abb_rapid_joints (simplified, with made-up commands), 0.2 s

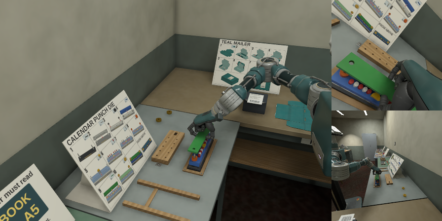R joints 85 66 -94 128 46 -76 82, 490 -207 887, 0 1 -100, 97 -23 0, 23, tips 17 21 107, 17 73 108, 6 45 63, -10 42 56, -22 42 51. Torso joints 633. Base. Camera 459 885 1632, 15 -86 -49, -99 -17 0
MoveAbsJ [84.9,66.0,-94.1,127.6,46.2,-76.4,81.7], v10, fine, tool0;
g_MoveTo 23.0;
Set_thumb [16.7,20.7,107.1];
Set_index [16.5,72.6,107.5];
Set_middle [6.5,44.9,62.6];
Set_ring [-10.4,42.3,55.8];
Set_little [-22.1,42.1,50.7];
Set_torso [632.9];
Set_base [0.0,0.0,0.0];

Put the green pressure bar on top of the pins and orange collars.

MoveAbsJ [84.7,66.0,-94.0,127.6,46.2,-75.2,80.5], v30, fine, tool0;
g_MoveTo 8.1;
Set_thumb [17.7,38.6,100.4];
Set_index [19.4,55.8,100.2];
Set_middle [6.5,45.0,62.5];
Set_ring [-10.6,42.5,55.7];
Set_little [-21.7,42.1,50.6];
Set_base [-0.1,0.2,0.0];
